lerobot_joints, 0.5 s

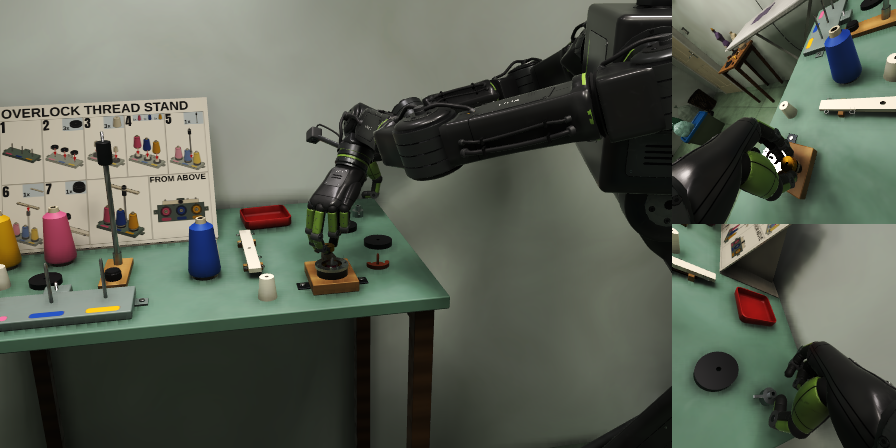R joints 40 64 -57 104 30 -58 64, 519 -359 841, 9 -2 -100, 96 -25 9, 15, tips 17 26 106, 17 68 108, 6 43 74, -10 40 66, -21 39 60. L joints 71 -11 -87 56 44 -110 131, 520 -37 859, 0 0 -100, -39 -92 0, 19, tips 15 -30 124, 24 -63 126, 6 -64 125, -10 -40 66, -21 -39 59. Torso joints 428. Base. Camera 285 1137 1332, 17 -92 -34, -98 -18 -1
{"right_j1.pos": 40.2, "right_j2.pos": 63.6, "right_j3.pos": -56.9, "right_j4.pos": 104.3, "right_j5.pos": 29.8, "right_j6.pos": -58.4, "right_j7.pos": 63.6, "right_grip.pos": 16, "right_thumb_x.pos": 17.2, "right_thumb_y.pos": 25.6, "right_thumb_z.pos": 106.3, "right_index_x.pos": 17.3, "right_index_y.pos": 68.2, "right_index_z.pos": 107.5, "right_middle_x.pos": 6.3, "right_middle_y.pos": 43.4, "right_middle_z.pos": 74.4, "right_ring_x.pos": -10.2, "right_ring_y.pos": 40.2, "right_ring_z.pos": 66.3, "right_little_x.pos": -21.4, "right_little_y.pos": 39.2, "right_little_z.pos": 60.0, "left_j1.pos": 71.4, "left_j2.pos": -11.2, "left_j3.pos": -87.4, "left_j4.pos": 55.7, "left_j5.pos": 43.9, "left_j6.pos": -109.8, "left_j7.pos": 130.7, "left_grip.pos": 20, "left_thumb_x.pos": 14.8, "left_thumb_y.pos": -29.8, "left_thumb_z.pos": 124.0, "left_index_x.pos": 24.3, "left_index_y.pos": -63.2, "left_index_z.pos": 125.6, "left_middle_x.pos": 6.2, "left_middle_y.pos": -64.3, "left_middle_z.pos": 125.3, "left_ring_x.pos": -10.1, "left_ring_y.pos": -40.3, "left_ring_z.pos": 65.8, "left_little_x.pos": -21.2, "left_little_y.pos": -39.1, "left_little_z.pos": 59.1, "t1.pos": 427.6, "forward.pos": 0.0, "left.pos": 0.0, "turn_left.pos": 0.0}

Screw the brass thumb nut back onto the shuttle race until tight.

{"right_j1.pos": 40.2, "right_j2.pos": 63.7, "right_j3.pos": -56.9, "right_j4.pos": 104.4, "right_j5.pos": 30.0, "right_j6.pos": -58.4, "right_j7.pos": 63.5, "right_grip.pos": 16, "right_thumb_x.pos": 17.3, "right_thumb_y.pos": 26.0, "right_thumb_z.pos": 107.1, "right_index_x.pos": 17.4, "right_index_y.pos": 67.6, "right_index_z.pos": 108.1, "right_middle_x.pos": 6.3, "right_middle_y.pos": 43.4, "right_middle_z.pos": 74.5, "right_ring_x.pos": -10.2, "right_ring_y.pos": 40.2, "right_ring_z.pos": 66.3, "right_little_x.pos": -21.1, "right_little_y.pos": 39.3, "right_little_z.pos": 60.1, "left_j1.pos": 76.0, "left_j2.pos": 9.8, "left_j3.pos": -96.6, "left_j4.pos": 88.9, "left_j5.pos": 38.8, "left_j6.pos": -80.3, "left_j7.pos": 93.4, "left_grip.pos": 2, "left_thumb_x.pos": 16.1, "left_thumb_y.pos": -43.2, "left_thumb_z.pos": 121.0, "left_index_x.pos": 22.1, "left_index_y.pos": -54.9, "left_index_z.pos": 123.5, "left_middle_x.pos": 6.4, "left_middle_y.pos": -57.1, "left_middle_z.pos": 123.0, "left_ring_x.pos": -10.0, "left_ring_y.pos": -40.2, "left_ring_z.pos": 60.5, "left_little_x.pos": -20.9, "left_little_y.pos": -39.1, "left_little_z.pos": 54.4, "t1.pos": 426.9, "forward.pos": -0.1, "left.pos": 0.0, "turn_left.pos": 0.0}
